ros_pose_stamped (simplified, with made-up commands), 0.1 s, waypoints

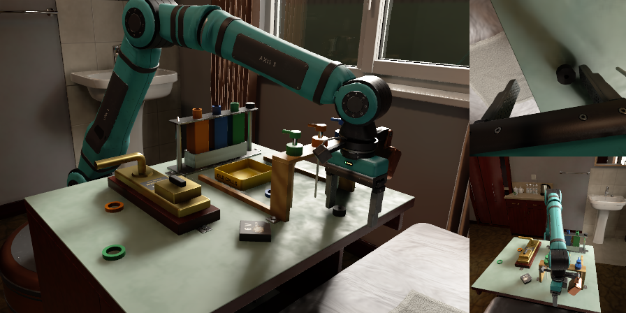R 890 166 19, 0 0 -100, -100 9 0, 91. Camera 1263 -512 386, -68 65 -33, 69 73 1
pose: {position: {x: 0.8897, y: 0.1657, z: 0.0187}, orientation: {x: 0.675, y: -0.737, z: -0.001, w: 0.000}}
gripper: {position: 0.0905}

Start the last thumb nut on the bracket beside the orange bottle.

pose: {position: {x: 0.8897, y: 0.1657, z: 0.0127}, orientation: {x: 0.672, y: -0.741, z: -0.001, w: 0.004}}
